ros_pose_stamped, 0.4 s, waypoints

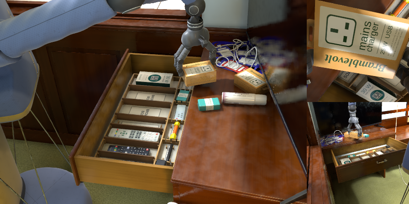R 835 -20 933, 1 0 -100, -97 -24 -1, 120, tips 0 -74 177, 15 71 178, -15 67 178. Base. Camera 589 -1397 1823, 4 79 -61, 99 -9 -7
pose: {position: {x: 0.8349, y: -0.0203, z: 0.9326}, orientation: {x: -0.786, y: 0.618, z: -0.003, w: 0.005}}
gripper: {position: 0.1199}
thumb: {thumb_x: 0.0000, thumb_y: -0.0736, thumb_z: 0.1768}
index: {index_x: 0.0152, index_y: 0.0709, index_z: 0.1783}
middle: {middle_x: -0.0152, middle_y: 0.0669, middle_z: 0.1784}
base: {forward: 0.0000, left: 0.0000, turn_left: 0.000}

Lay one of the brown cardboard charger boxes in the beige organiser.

pose: {position: {x: 0.7186, y: 0.0754, z: 0.9264}, orientation: {x: -0.702, y: 0.712, z: 0.000, w: -0.001}}
gripper: {position: 0.1050}
thumb: {thumb_x: 0.0000, thumb_y: -0.0637, thumb_z: 0.1780}
index: {index_x: 0.0152, index_y: 0.0622, index_z: 0.1793}
middle: {middle_x: -0.0152, middle_y: 0.0582, middle_z: 0.1793}
base: {forward: -0.0002, left: 0.0000, turn_left: 0.000}
